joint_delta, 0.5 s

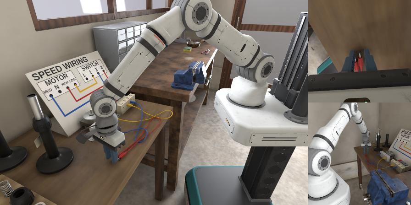R joints -25 53 82 0 44 -29, 633 265 23, 0 0 -100, 81 -59 0, 21. Torso joints 505. Camera 479 738 514, 0 -87 -49, -100 0 0

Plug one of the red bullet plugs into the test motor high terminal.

R500509498500491500479
